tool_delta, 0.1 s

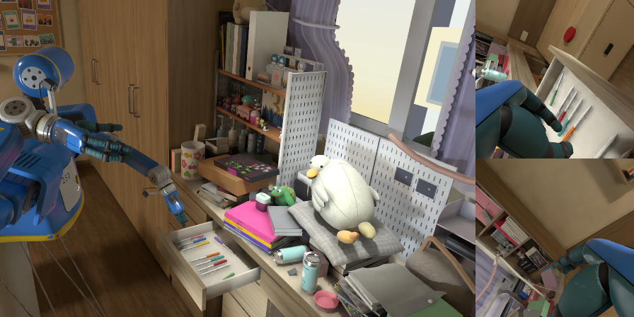R -234 310 797, 89 17 42, 40 12 -91, 96, tips 15 -12 123, 21 106 124, 4 106 125. L -179 895 1380, 29 94 18, -53 0 85, 8, tips 15 -30 124, 16 -63 125, 6 -44 74. Base. Camera 1034, 2 39 92, 100 -6 0

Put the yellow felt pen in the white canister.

R500500500500500500500 L509501523500500500501t500500500i500499500m500500500 B500500500
